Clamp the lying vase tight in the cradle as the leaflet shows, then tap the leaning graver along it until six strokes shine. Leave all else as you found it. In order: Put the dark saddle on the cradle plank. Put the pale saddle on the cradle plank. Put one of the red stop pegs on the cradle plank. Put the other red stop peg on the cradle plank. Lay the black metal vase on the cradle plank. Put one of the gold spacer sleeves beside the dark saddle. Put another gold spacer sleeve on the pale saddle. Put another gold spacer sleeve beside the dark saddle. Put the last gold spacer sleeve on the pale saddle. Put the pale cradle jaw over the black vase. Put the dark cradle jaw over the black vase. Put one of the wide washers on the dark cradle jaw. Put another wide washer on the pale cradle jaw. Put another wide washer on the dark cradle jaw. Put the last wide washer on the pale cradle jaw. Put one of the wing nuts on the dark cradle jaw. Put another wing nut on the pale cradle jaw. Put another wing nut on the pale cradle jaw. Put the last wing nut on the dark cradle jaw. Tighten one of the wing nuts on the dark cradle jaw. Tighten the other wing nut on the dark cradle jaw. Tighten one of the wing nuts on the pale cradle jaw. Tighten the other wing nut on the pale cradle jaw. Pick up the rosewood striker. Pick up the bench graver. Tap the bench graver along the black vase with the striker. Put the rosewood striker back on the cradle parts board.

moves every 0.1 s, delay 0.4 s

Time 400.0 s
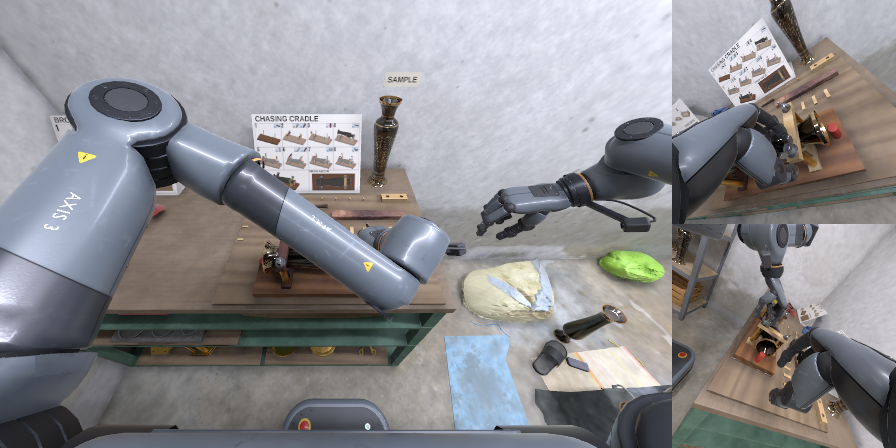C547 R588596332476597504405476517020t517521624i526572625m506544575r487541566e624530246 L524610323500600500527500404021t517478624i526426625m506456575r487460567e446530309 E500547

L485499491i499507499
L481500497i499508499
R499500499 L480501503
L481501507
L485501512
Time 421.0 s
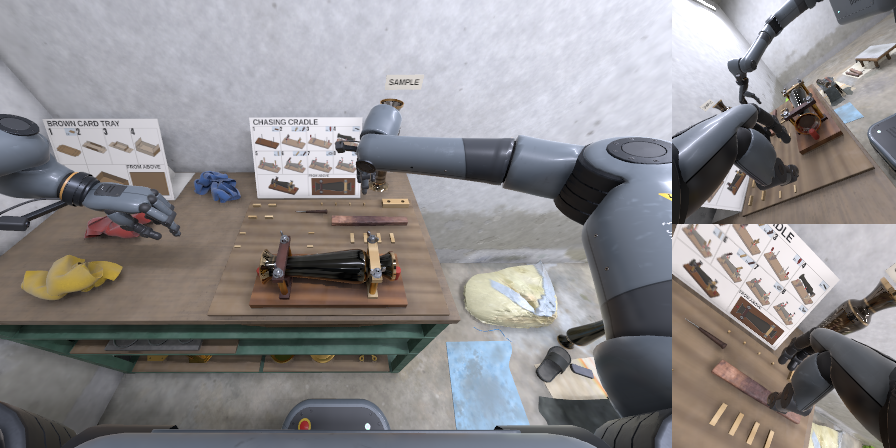C547 R520606387502599487500513599046t517515624i526578625m506578625r485578621e585543305 L402596331524597504404524484020t517479623i526428625m506456575r487460567e377529247 E500547

R500529500
R500524500
R500517500
R501510500
R500506500
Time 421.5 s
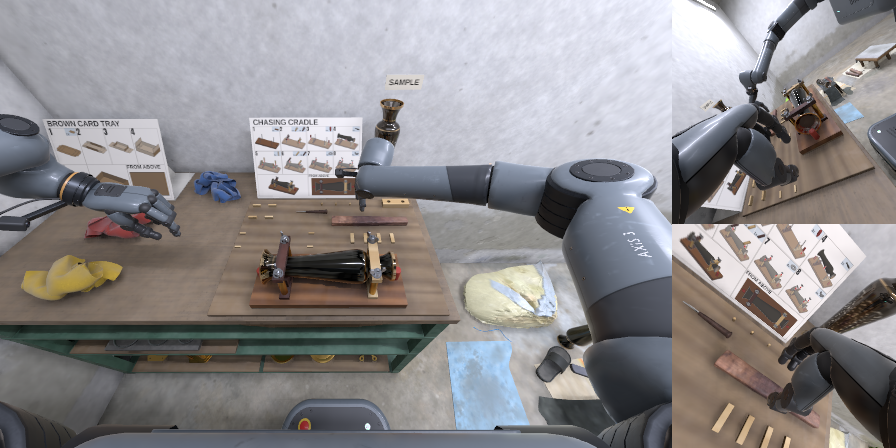C547 R520624387502599487500513599046t517515624i526578625m506578625r485578621e583551306 L402596331524597505404524484020t517479623i526428625m506456575r487460567e377529247 E500547

R500503500
hold
hold
hold
hold
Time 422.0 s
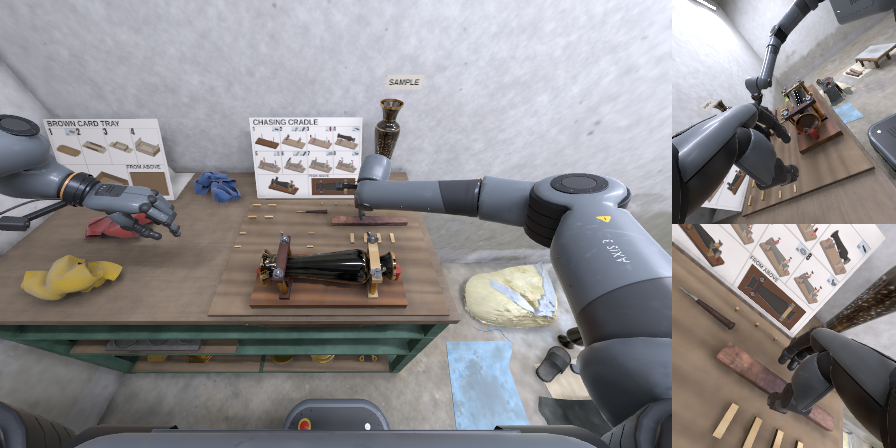C547 R520632387502599487500513599046t517515624i526578625m506578625r485578621e582555306 L402596331524597504404524484020t517479623i526428625m506456575r487460567e377529247 E500547

R500506500
R500513500
R500519500
R501520501
R500517500500500501500e495506502
R500513500
R500508500
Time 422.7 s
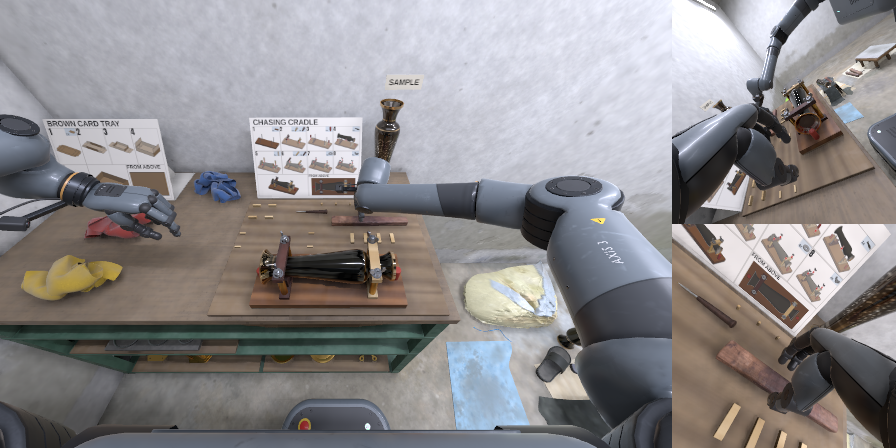C547 R520635387502599487500513599046t517515624i526578625m506578625r485578621e582557306 L402596331524597504404524484020t517479623i526428625m506456575r487460567e377529247 E500547

R500506499
R500503500
hold
hold
hold
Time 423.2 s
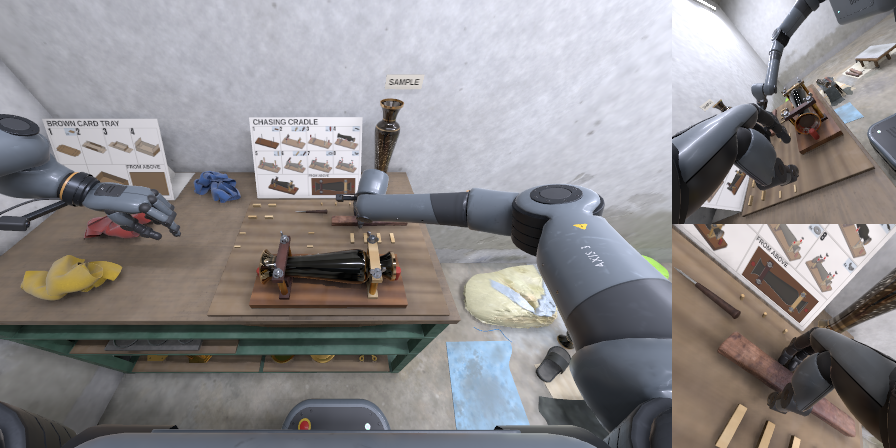C547 R520643387501599487500513599046t517515624i526578625m506578625r485578621e580560307 L402596331524597504404524484020t517479623i526428625m506456575r487460567e377529246 E500547

Rt500504500i500496500m500496500r500496500
Rt500505500i500495500m500495500r500495500
Ri500495500m500495500r500495500
Rt500504500i500495500m500495500r500495500
Rt500504500i500501500m500495500r500495500
Rt500504500m500495500r500495500
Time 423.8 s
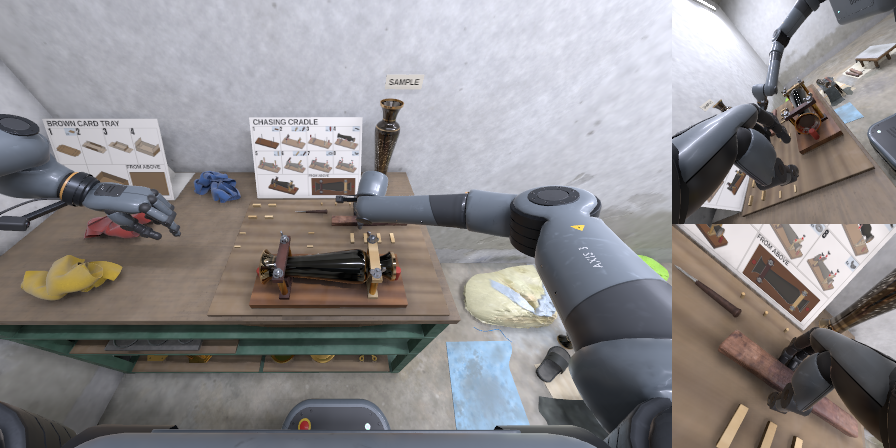C547 R520644387501599487500513599045t517516624i526577625m506578625r485578621e580561307 L402596331524597504404524484020t517479623i526428625m506456575r487460567e377529247 E500547

Rt500502500i500498500m500499500r500499500
Rt501514497i499490498m500497498r500498499
Rt502525492i499484496m500494497r500496499
Rt503531490i499483496m500491497r500495499
Ri499484496
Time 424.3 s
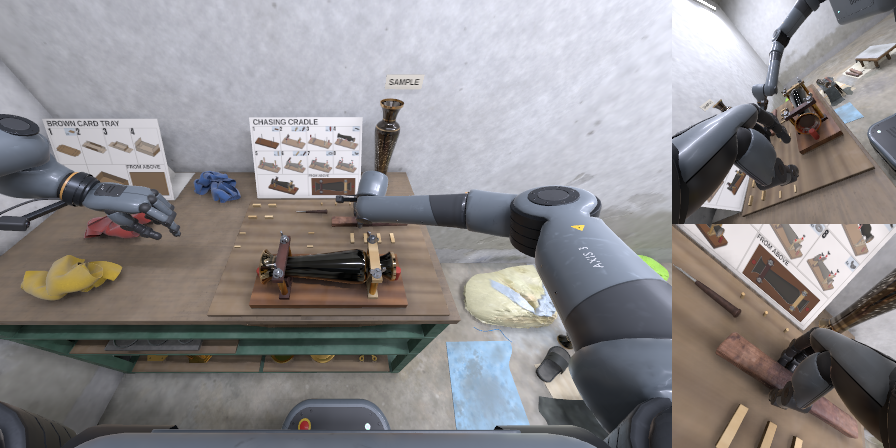C547 R520644387501599487500513599035t517521624i526574625m506571625r485570621e580561307 L402596331524597504404524484020t517479623i526428625m506456575r487460567e377529246 E500547

Ri499482495m500490497
Rr500495499
hold
hold
hold
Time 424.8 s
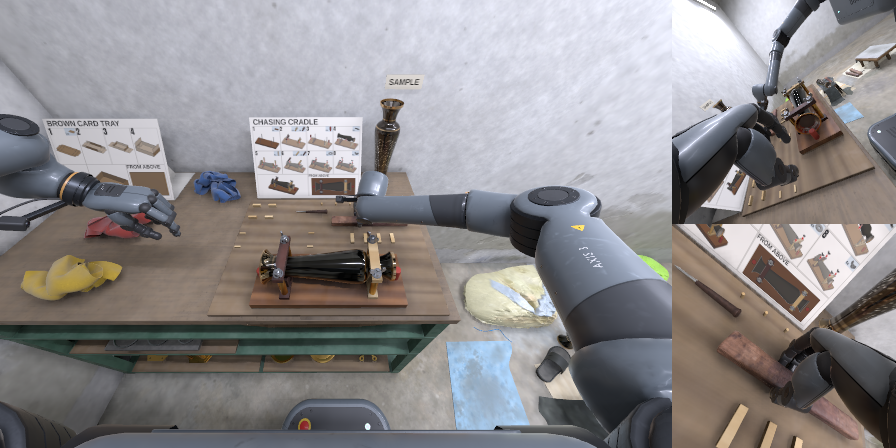C547 R520644387501599487500513599030t517524623i526570625m506570624r485570621e580561307 L402596331524597504404524484020t517479623i526428625m506456575r487460567e377529246 E500547

Lt500505502i501494502
Lt500516502i502482502
Lt500526500i503472500
Lt500528497i502474497
hold
Li501494498
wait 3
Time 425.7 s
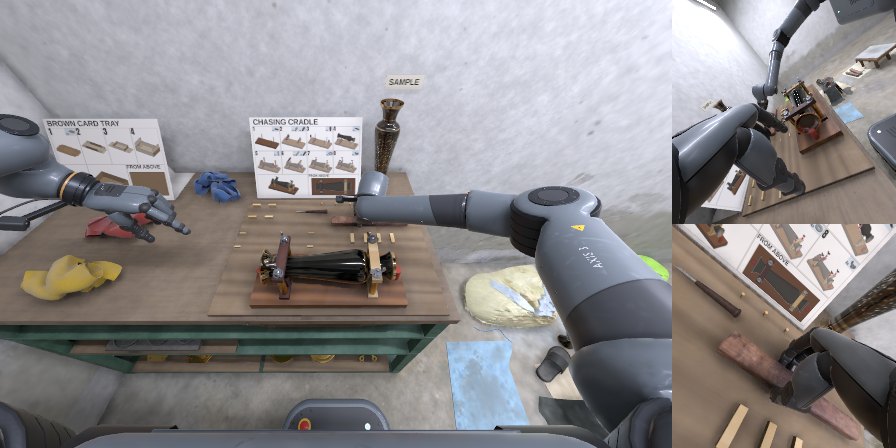C547 R520644387501599487500513599030t517523623i526570625m506570624r485570621e580561307 L402596331524597504404524484058t517503624i528401626m506456575r487460567e377529246 E500547

Re502513497
Re503522495
Re503524493
Re501522494
Re500521493
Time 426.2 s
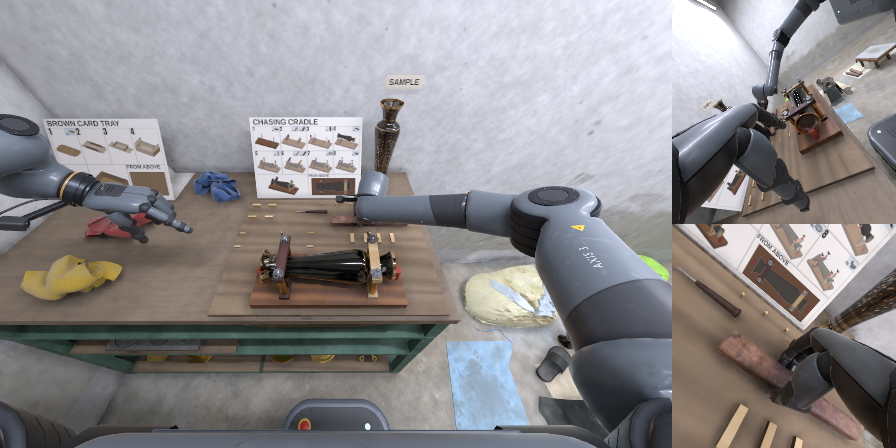C547 R520644387501599487500513599030t517523623i526570625m506570624r485570621e580561307 L402596331524597504404524484069t516513622i529397625m506456575r487460567e377529246 E500547

hold
hold
hold
R501492499 L501491501t501497501i500502501
R501483499499501500500 L505485504500499500500t500492502i499508501
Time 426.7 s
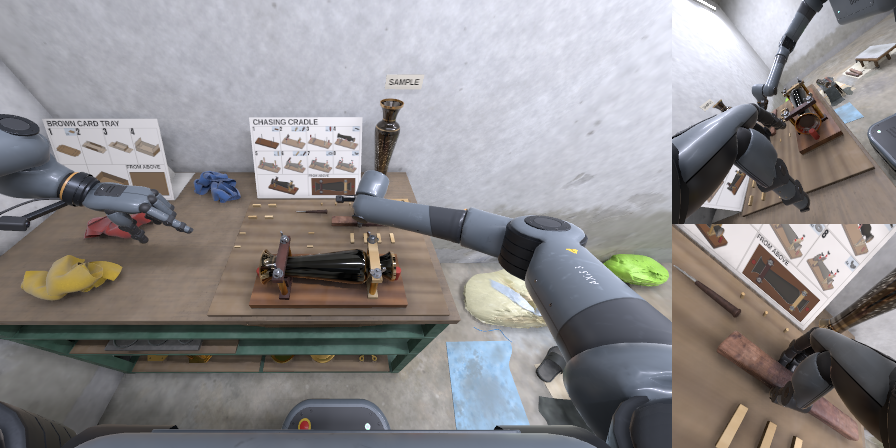C547 R520644387501599487500513599030t517523623i526570624m506570624r485570621e581573303 L402596331524597504404524484069t516513622i529397625m506456575r487460567e377529246 E500547

R500477499498502502500 L514490511499491502500t500489501i499511500
R499476497496504504500 L523502519498483503500t500488501i499511499
R501476496492509509500 L529514526498478503500t500489497i499509494
R501476496488513514500 L533522531497476504500t500489490i499511487
R502476494486515516500 L535526532497475505500t500487485i499511485
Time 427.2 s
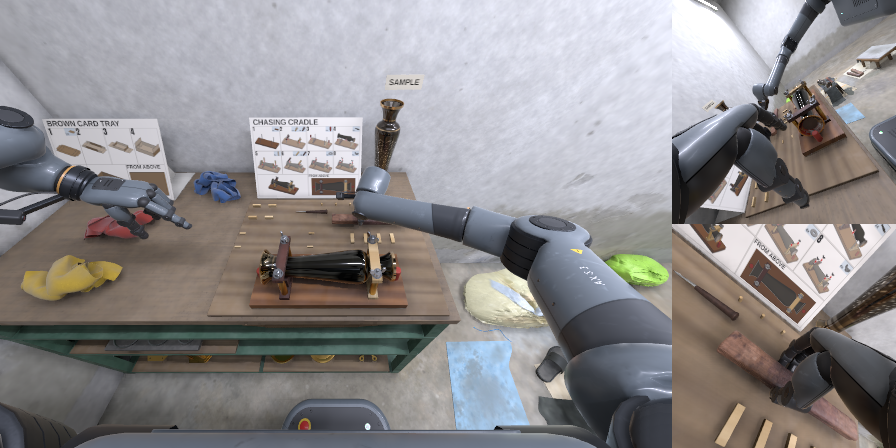C547 R520640386500599486501514599030t517523623i526570624m506570624r485570621e582572303 L404593332523597505405524481062t517508623i528403626m506456575r487460567e377528246 E500547

R502476493486515516500 L535526532498475504500t500489487i499510490
R502477493486513515500 L532523529499476504500t500490492i499510495
R501479493487511513500 L529521527499478504500t500490497i499509499
R501481494488511512500 L526519526500480503500t501499499i500504499
R501483495489510511500 L524518524500482503500t501500500i500501500
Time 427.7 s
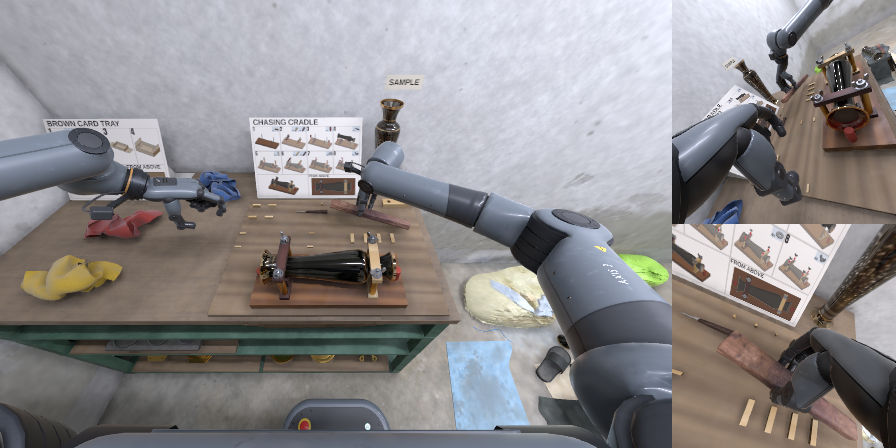C547 R520627383475592471516533593030t517523623i526570624m506570624r485570621e585569303 L419602348514599507419515444032t517487613i527422611m506456575r487460567e377529250 E500547

R501483495489509511500 L524516522500483503500t500499500i500501500
R501482494488509512500 L526517523500482503500t500497500
R501479492485510514500 L529521528500479503500t500498500i500501500
R501476491483511515500 L533524532500476503500t500498499i500503499m500500499r500500499
R501475491482511516500 L535525534499475503500t500499500i500500501m500500499r500500501
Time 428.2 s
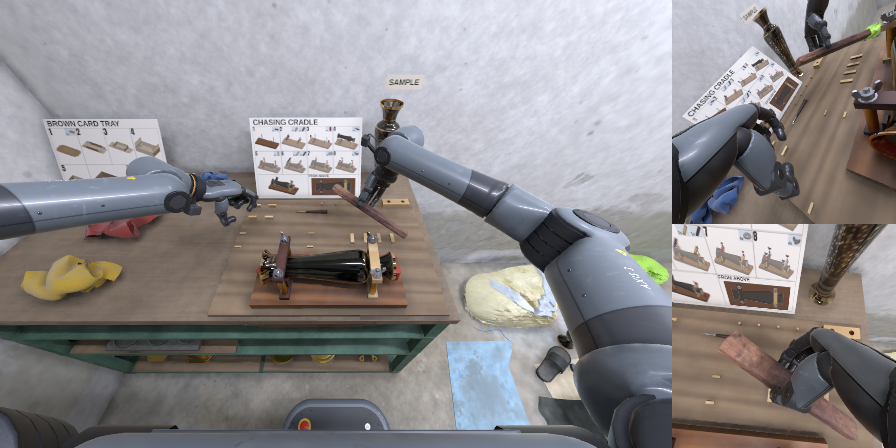C547 R519616380448575460523558578030t517523623i526570624m506570624r485570621e588567302 L433613362505600507443509418020t518480608i526430609m506456575r487460567e380531264 E500547

R501474490481511516500 L536525534499475504500t500498499i500502499r500500499
R500473490481509517500e505498498 L536526534498475504500t499499500i500499500m500500501r500500501
R499473489481508517500 L535526533498475504500i500499500m500500501
R499473489480507517500t502529490i499483495r500494498 L535526532498475505500t500500501
R499473489479506517500 L533524529499477504500
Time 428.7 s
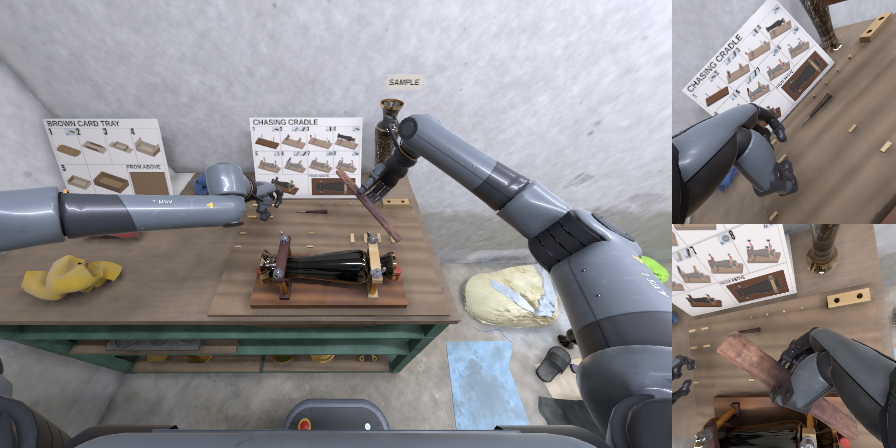C547 R519603375422545456517583553030t517523623i526570624m506570624r485570621e591567300 L450624378497600504479504402016t518477607i526433609m506456574r487460567e390543284 E500547

R499471488479504517500 L528521525499480504500
R498470487479502518500 L520517519499485503500
R497470487480500518500 L514510512500490502500
R496470487480499517500 L509507507500493501500
R496471487481497516500 L506505505500495501500
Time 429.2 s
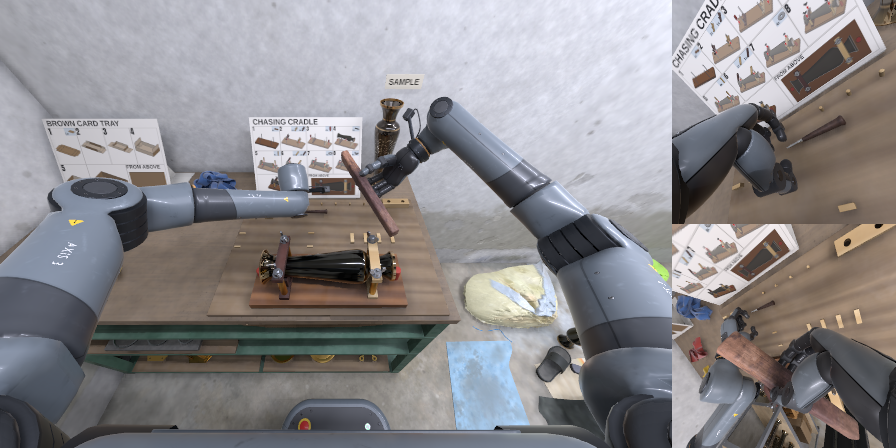C547 R517587370409502459494598518030t517524623i526570624m506570624r485570621e593568298 L467637395490599498522500403015t517476608i526432609m506456575r487460567e417557305 E500547

R496475489484496515500 L504503503500497501500
R497481492489497511500
R499487495493498507500
R499491496495498505500 L500500500
R499495498
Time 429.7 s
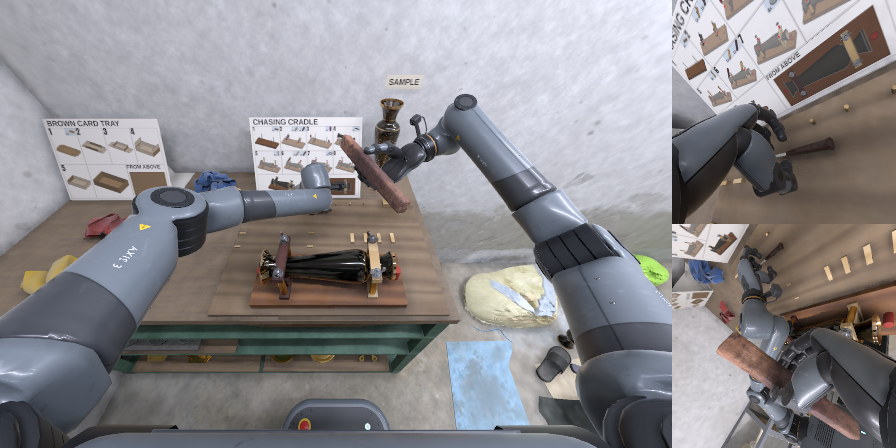C547 R516570364415461465464592483030t517524623i526570625m506570624r485570621e593572297 L473641400487599495537500407015t517476608i526432609m506456575r487460567e436564309 E500547

R499498499499500501500t503529490r500495499
hold
hold
hold
hold
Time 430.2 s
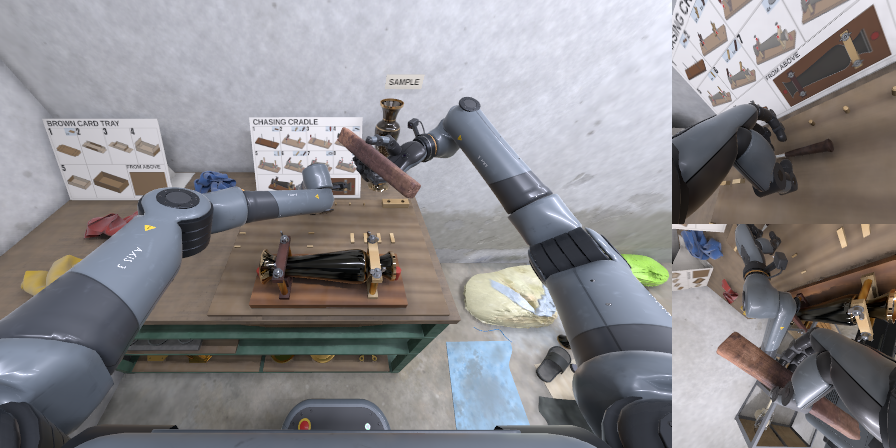C547 R516564362421449468456585472030t517524623i526570625m506570624r485570621e592574297 L473641401487599495537500407015t517476608i526432609m506456575r487460567e438565309 E500547

L500505500500501500500
L500510501500502500500
R500500500 L500512501500503500500
L499510501500503500500
L499508501500502500500
L500505501
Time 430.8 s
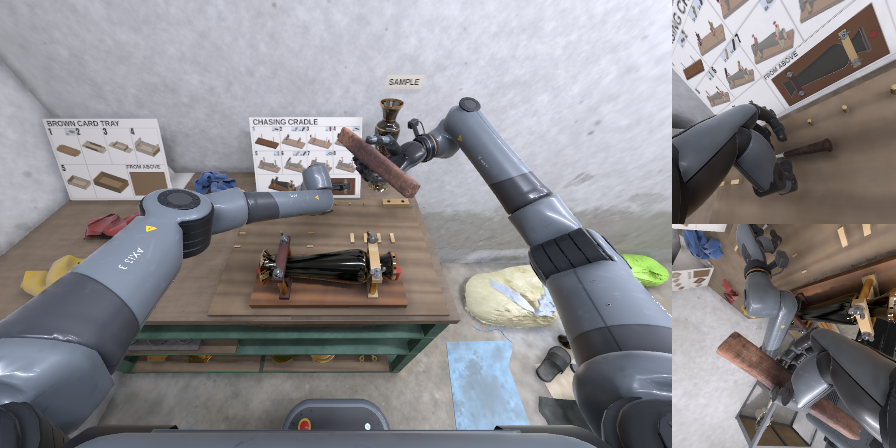C547 R516564362421448468456585472030t517524623i526570625m506570624r485570621e592574297 L473643401487599495536500407015t517476608i526432609m506456575r487460567e438565309 E500547

L501502500500501500500
hold
hold
hold
L499501500
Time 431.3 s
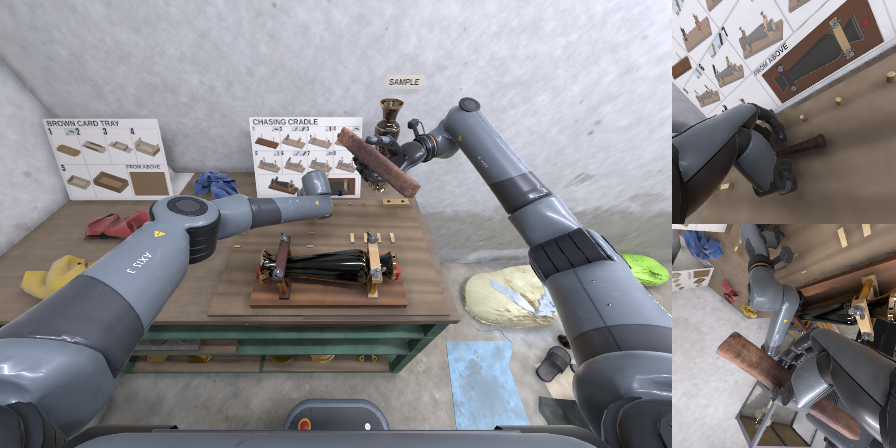C547 R516564362421448468456585472030t517524623i526570625m506570624r485570621e592574297 L473647401487599495533500406015t517476608i526432609m506456575r487460567e439568309 E500547

L500502500
L500502500
L500502500
L499503499
L500500500
L500499500
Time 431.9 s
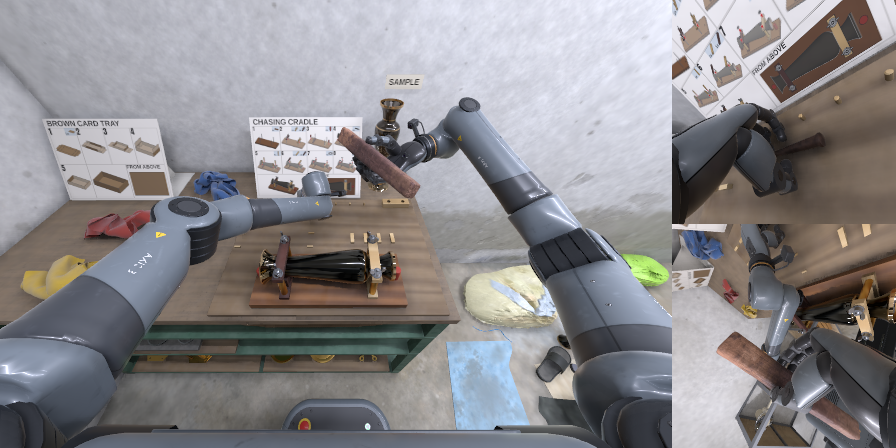C547 R516564362421448468456585472030t517524623i526570625m506570624r485570621e592574297 L473648401487599495532500405015t517476608i526432609m506456575r487460567e440569309 E500547

hold
hold
hold
hold
Lt500498499i500501500
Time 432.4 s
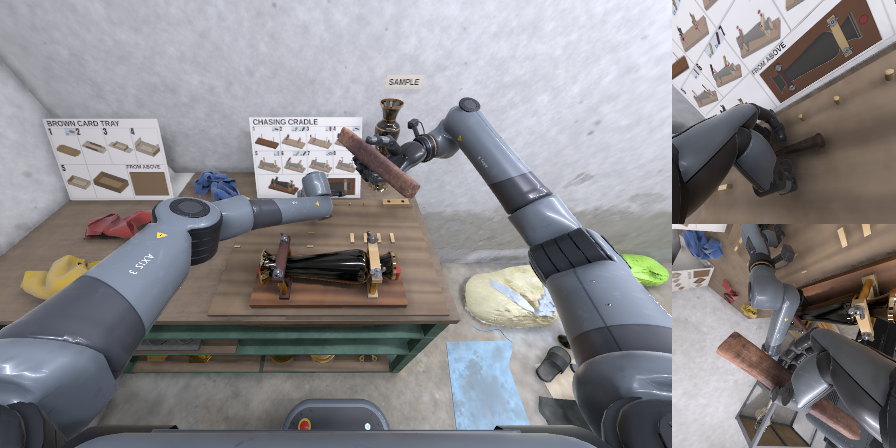C547 R516564362421448468456585472030t517524623i526570625m506570624r485570621e592574297 L473648402487599495532500405015t517476608i526432609m506456575r487460567e440569309 E500547

Lt500495500i500505500
L500500499
Li500505500
Lt500498500i500505500
Li500505500
Lt500498500i500505500
Lt500497500i500505500
Li500505500
Rt504529490 Lt500496500i500505500
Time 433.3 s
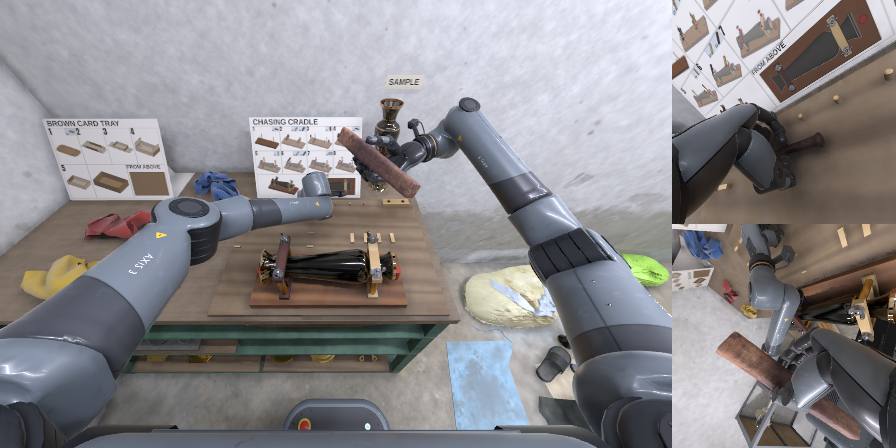C547 R516564362421448468456585472030t517524623i526570625m506570624r485570621e592574297 L473648401487599495532500405007t518471608i525438609m506456575r487460567e440569309 E500547

Lt500496500i500505500
Lt500499500i500501500
Lt500498498i500502498m500500499r500500499
L500501500t501495497i500505496m500500497r500500497
L499502500t501493496i500507495
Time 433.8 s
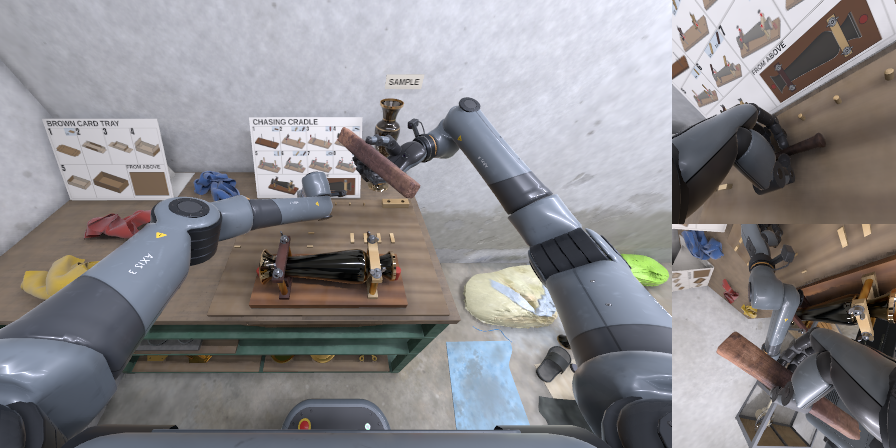C547 R516564362421448468456585472030t517524623i526570625m506570624r485570621e592574297 L473648401487599495533500405000t518467608i525446609m506456575r487460567e440569309 E500547

Lm500500497r500500497
L500502499t501493497i499508496m500500497r500500497
Lm500500497r500500497
Lm500500497r500500497
Lm500500497r500500497
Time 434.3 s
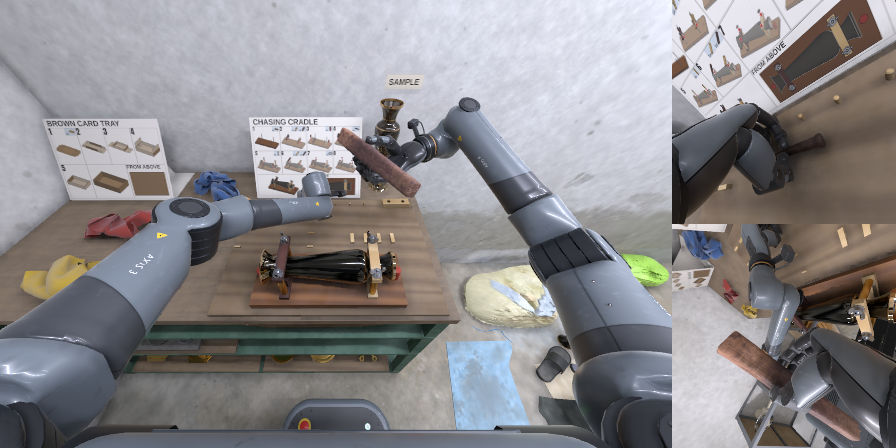C547 R516564362421448468456585472030t517524623i526570625m506570624r485570621e592574297 L473648402487599495532500405000t517466607i525447608m506456573r487460565e440569309 E500547

L500502499
Lm500500497r500499497
hold
Lm500500497
Lt503488495i499512492m500499498r500499499
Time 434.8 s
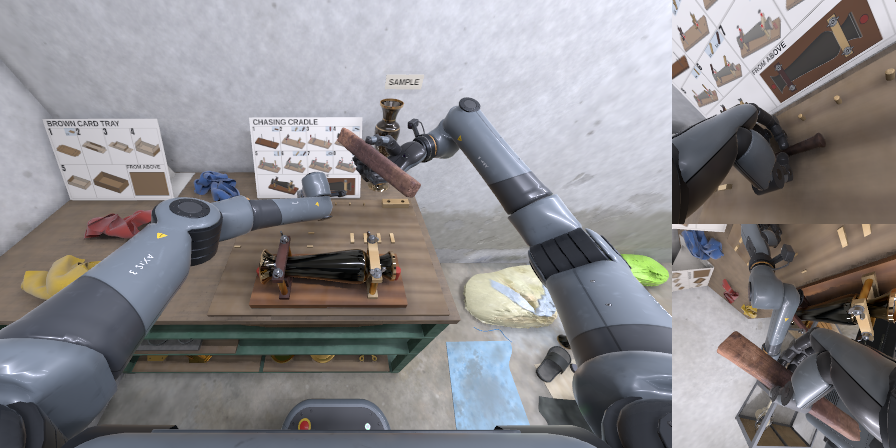C547 R516564362421448468456585472030t517524623i526570625m506570624r485570621e592574297 L473648402487599496533500405000t517465607i524447609m506456568r487460560e440569309 E500547

Lt503485493i499515489r500498499
L500501499
L500499499t504485493i499516489
L500497499t504485493
L500494500i499516488
L500492500
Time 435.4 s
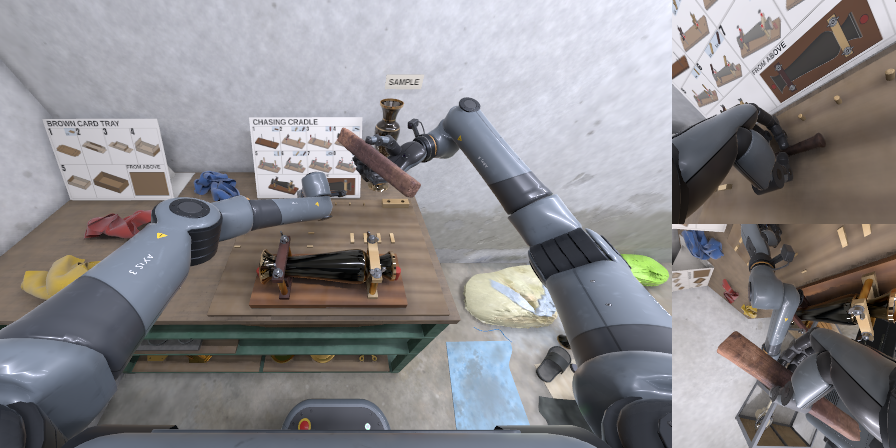C547 R516564362421448468456585472030t517524623i526570625m506570624r485570621e592574297 L473648402487599496533500405000t517465607i524447609m506455564r487458557e440569309 E500547

L500492500
L500493500
L500493500
L500495500
hold
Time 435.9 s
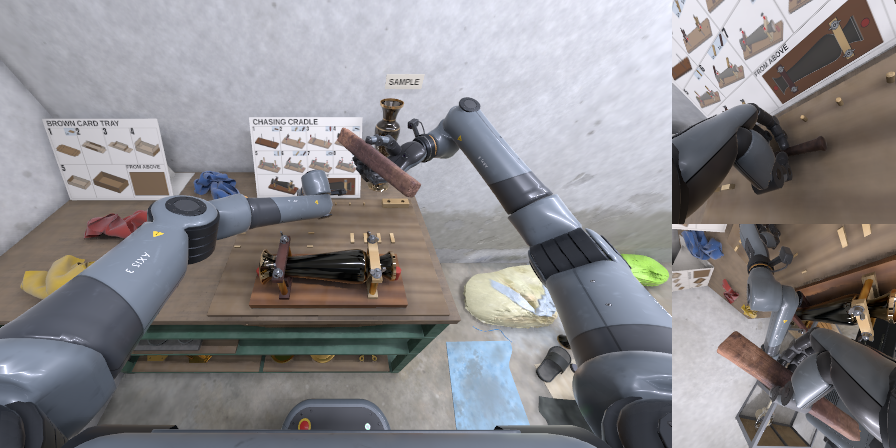C547 R516564362421448468456585472030t517524623i526570625m506570624r485570621e592574297 L473646401487599495533500405000t516464607i524447609m506455564r486457557e439568309 E500547

L500499499
hold
hold
L501491498
L502483495500500498500
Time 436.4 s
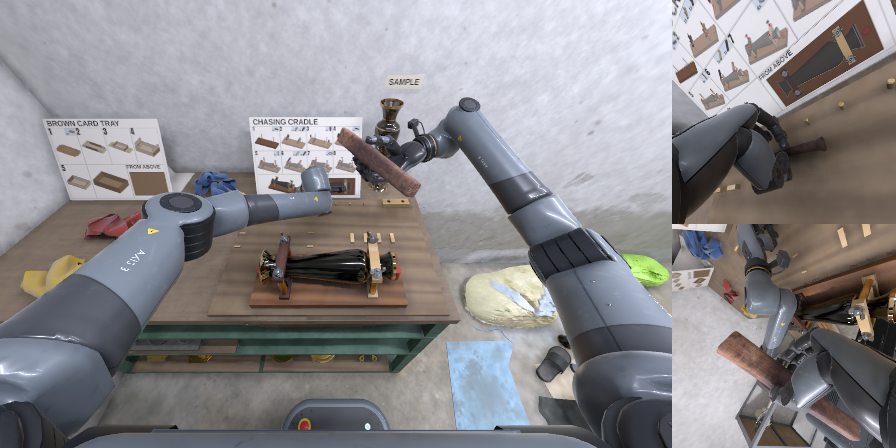C547 R516564362421448468456585472030t517524623i526570625m506570624r485570621e592574297 L473644402487599495533500405000t516464607i524448609m506455564r486457557e438567309 E500547

L505478487499500492500
L508477477497499485500
Rt502529491m500491498 L512475468495499479500e457486491
L515474461494500475500e453486486
L516474458493500475500
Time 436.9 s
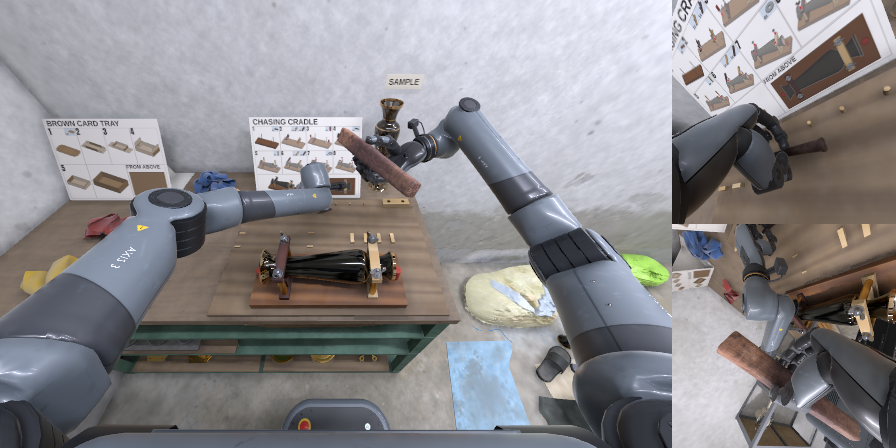C547 R516564362421448468456585472030t517524623i526570625m506570624r485570621e592574297 L474640400489599495533499405000t516464607i524448609m506455564r486457557e435565309 E500547

L517475457493500475500
L518476458493502476500
L518476457492503477500
L518476458492504478500e474496481
L519477458493504479500e477497481
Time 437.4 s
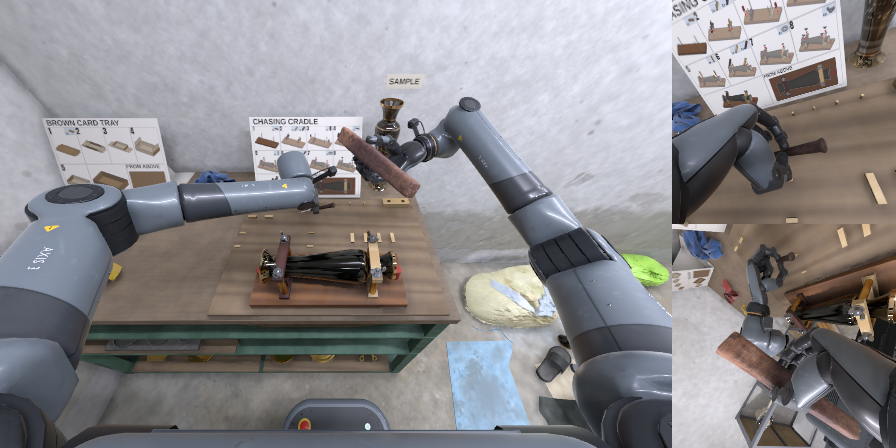C547 R516564362421448468456585472030t517524623i526570625m506570625r485570621e592574297 L483627381529595487529478407000t516464607i524448609m506455564r486457557e413558303 E500547

L520477457493505480500e480498482
L519478457492506482500e483498484
L519478458492507483500e487498487
L520477459493508484500
L520478460493509486500
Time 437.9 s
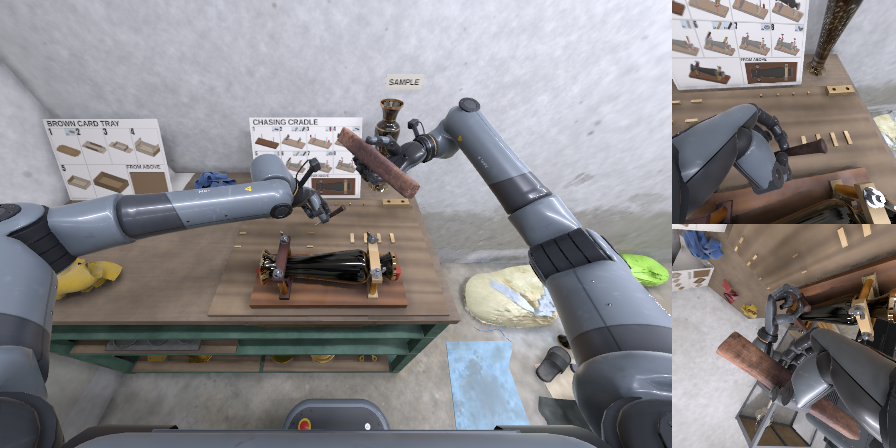C547 R516564362421448468456585472030t517524623i526570625m506570625r485570621e592574297 L494614358562574474511459409000t516464607i524448609m506455564r486457557e397558292 E500547

L518482463494509489500
L514492472495508492500
L509502483497505494500t506485493i499516487
L505507492
L502507497499501499500
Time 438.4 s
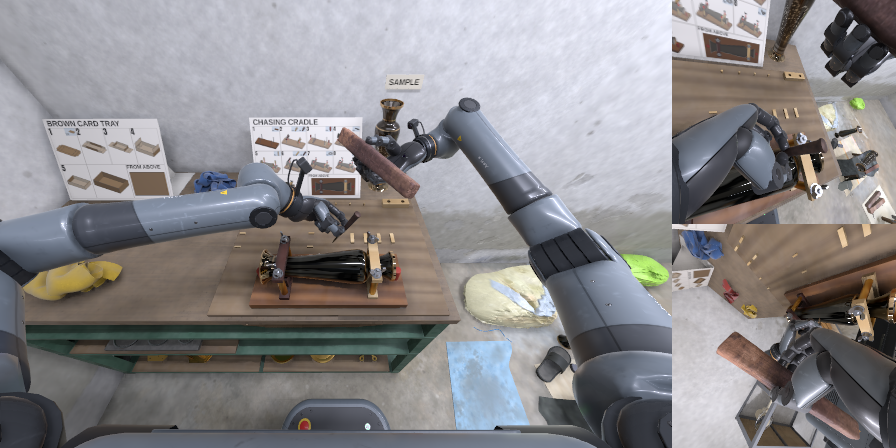C547 R516564362421448468456585472030t517524623i526570625m506570625r485570621e592574297 L505602336575550457486448415000t516464607i524448609m506455564r486457557e390557285 E500547

hold
hold
hold
hold
hold
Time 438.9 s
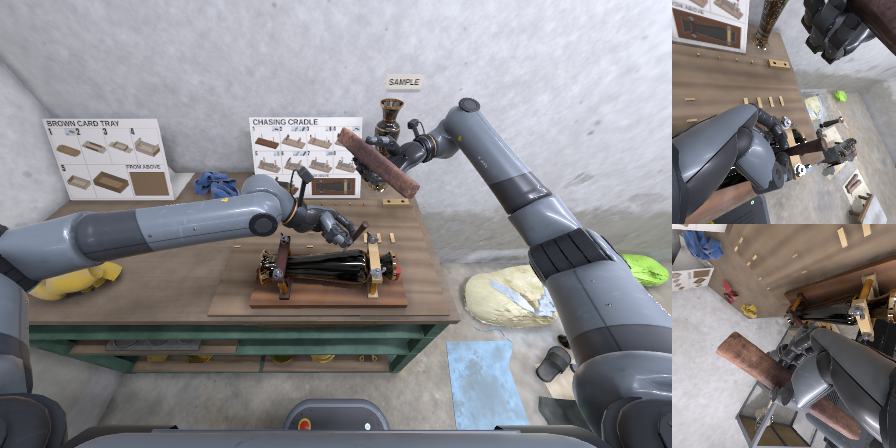C547 R516564362421448468456585472030t517524623i526570625m506570625r485570621e592574297 L509603330575544451477447419000t516464607i524448609m506455564r486457557e390559285 E500547

R498505499500500501500 L499505501
R496510498500500502500 L499510502
R495512498499500503500 L499511501501501500500
R495511499499500503500 L500507500
R497507499 L500503500500500500500
hold
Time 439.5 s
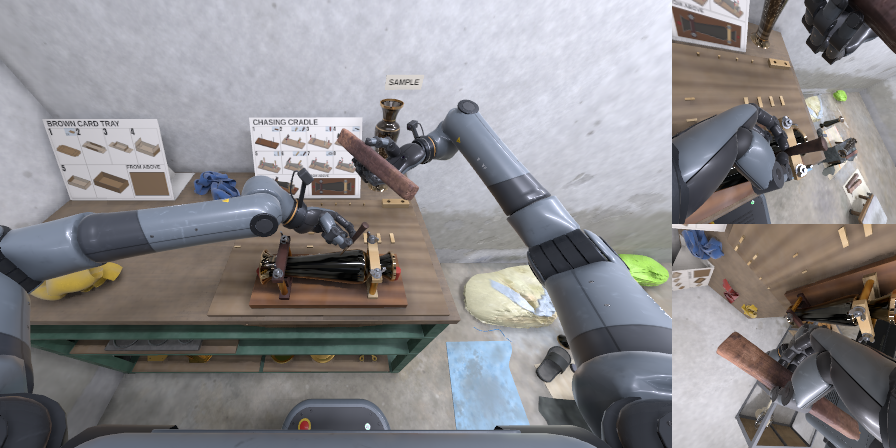C547 R515566361421447468455585472030t517524623i526570625m506570625r485570621e592575297 L509604330575544451477446419000t516464607i524448609m506455564r486457557e390560285 E500547

hold
Rt504529491i499483495m500490497r500495499
R501500500500500501500
R503503502499500504500 L500500500
R500514503501501509500 L500501500
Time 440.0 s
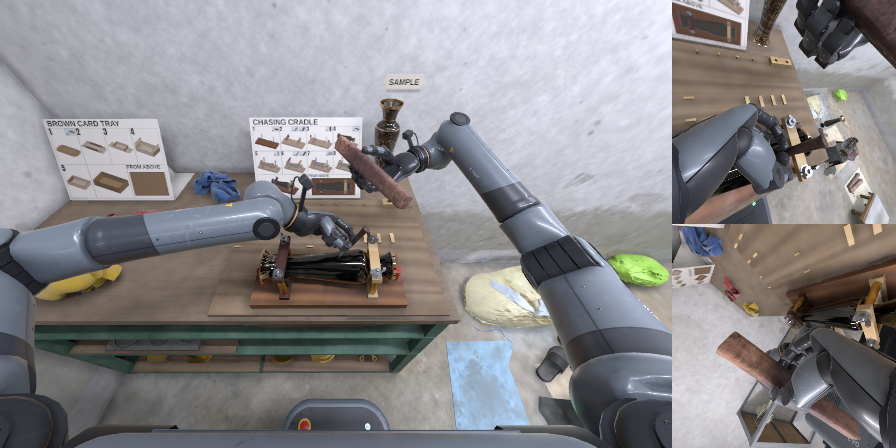C547 R514569361423445468452583472030t517524623i526570625m506570625r485570621e591578296 L509607330575544450477447418000t517465607i524448609m506455564r486457557e390561285 E500547

R473554502517510515500
R453578499529518516500
R493510499507505503500e502509494
R546425501478487489500t499530490i499481495m500494498r500497499e525457513
R546425500477485488500e520455515
R513482497e501486507
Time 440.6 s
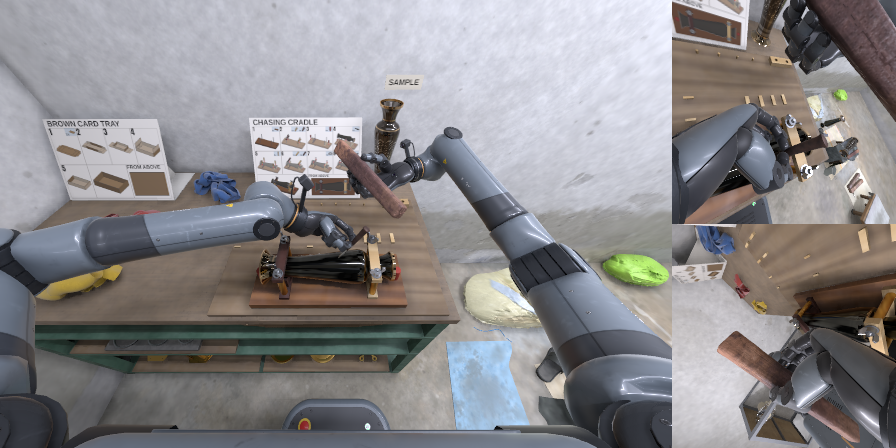C547 R510579362429438467440578483030t518523623i526570625m506570625r485569621e586585295 L509607330575544450477447418000t517465607i524448609m506455564r486457557e390562285 E500547

R493510499e495502502
hold
hold
hold
R502498499 Lt505485493i499517485
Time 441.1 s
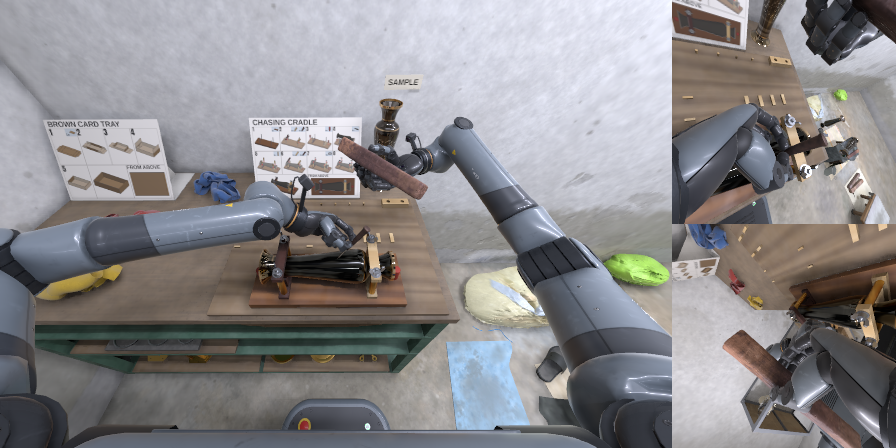C547 R517569362428438469446579470030t517524623i526571625m506570625r486568620e588579297 L508607330575544450477447418000t517465607i524448609m506455564r486457557e390562285 E500547

hold
R498499500500501499500 L498500500501500498500
R495498500502502498500 L495499499502501495500
R493497499504503497500 L494497499503502492500
R493496498505503496500 L493497499503502491500e493501491
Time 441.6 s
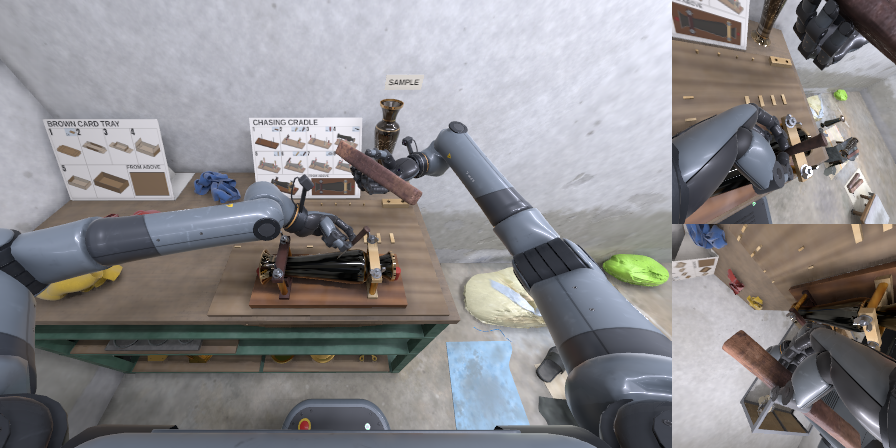C547 R516571362428438468446578470030t516524623i526571625m506570625r486568620e588580297 L509607330575544450477447418000t517465607i524448609m506455564r486457557e390562285 E500547

R492496498505503496500 L493498500503501493500
R492497499505503496500 L496501500
R494497500504503497500 L499502500
hold
hold
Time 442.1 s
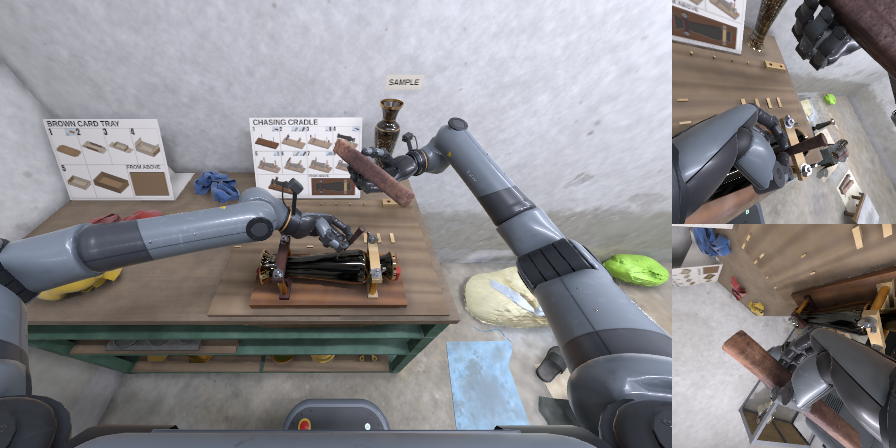C547 R513570362424443468448582476030t516524623i526571625m506570625r486568620e590579296 L507606330578538450470453417000t517465607i524448609m506455564r486457557e388562282 E500547

hold
hold
R500500499t504528491m500491497
R496509499503502502500
R472551500520511510500
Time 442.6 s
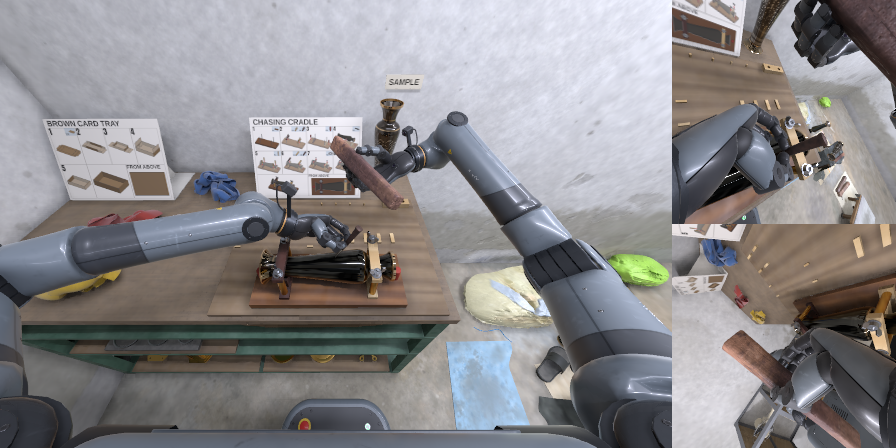C547 R511570362421448468451585483030t516524623i526571625m506570625r486568620e592579295 L506607330579537451469455416000t517465607i524448609m506455564r486457557e387563280 E500547

R456579500531517514500
R492514500508505504500e500511493 L500500500500500499500
R541424500477488490500t497529491i499479494m500496499r500498500e523453515
R543421499475486488500t503527491i499481494m500491497
R514477497
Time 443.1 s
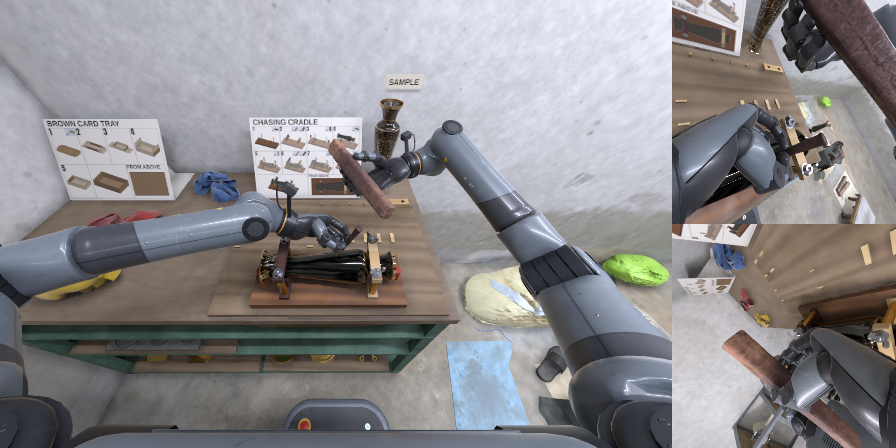C547 R506578362422447467445583496030t517524623i526571625m506570624r486568620e590585293 L506607330579537451469455416000t517465607i524448609m506455564r486457557e387563281 E500547

R495509499
hold
L499500501
R501499499
hold
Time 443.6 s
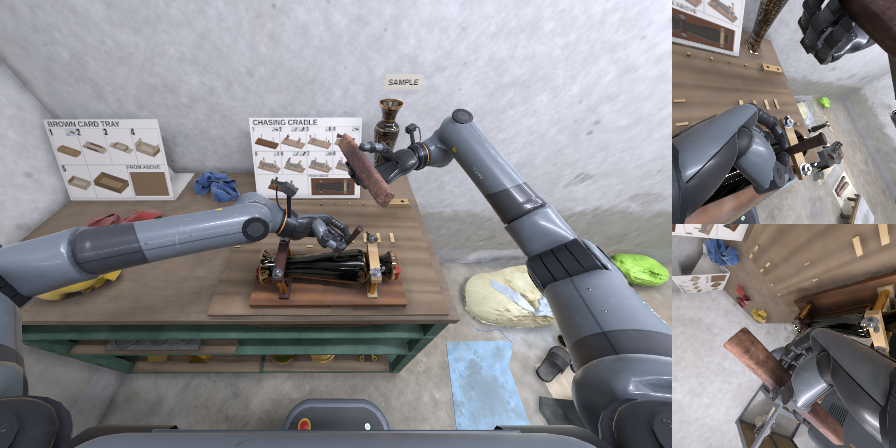C547 R512568362421447468450585483030t516524623i526571625m506570625r486566620e592578296 L506606330579537451469455416000t518465607i524448609m506455564r486457557e387563281 E500547

hold
R498499501501495499500 L495499501501501498500
R496499502503490498500 L491498501502502496500
R494498503504487498500 L493500500
R494499502504488499500 L497502500
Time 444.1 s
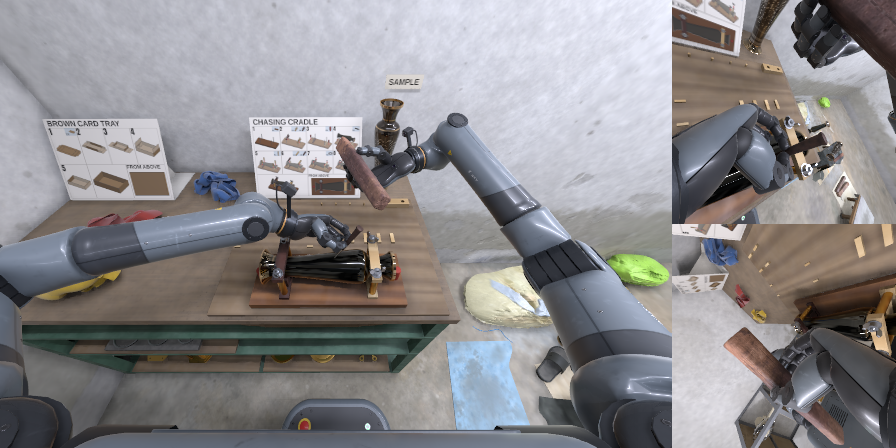C547 R511570362422447468450585483030t516524623i526571625m506570625r486566620e591579295 L506606330579537451469455416000t518465607i524448609m506455564r486457557e387563281 E500547

R497499501503493499500 L500502500
hold
hold
hold
R501498499500500501500
